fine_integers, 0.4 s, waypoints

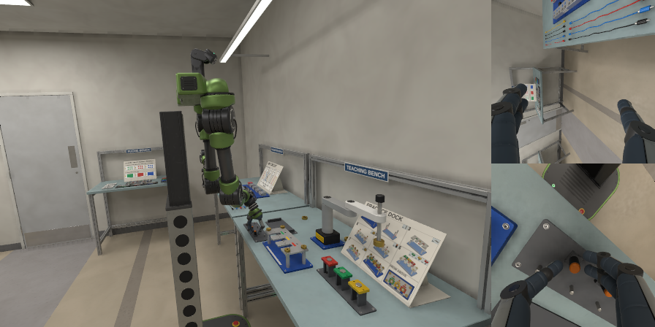R 314 137 856, -5 4 -100, -71 70 6, 29, tips 0 -23 145, 12 23 146, -12 23 146. L 94 631 1133, 3 81 -58, -2 -58 -82, 126, tips 0 75 145, 12 -74 147, -12 -74 147. Base. Camera -92 -1285 1522, 25 96 -16, 96 -26 -6
31419,13682,85616,11935,-28728,-821,2918,0,-2334,14498,1152,2262,14638,-1152,2326,14647,9358,63143,113341,-21879,407,-175,12610,0,7518,14543,1151,-7406,14655,-1152,-7406,14654,0,0,0

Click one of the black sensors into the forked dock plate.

31527,13724,85543,11926,-28745,-843,2049,0,-1934,14498,1152,1862,14638,-1151,1826,14647,9331,63104,113369,-21880,408,-172,12610,0,7518,14543,1152,-7410,14652,-1152,-7410,14652,-2,-6,-2
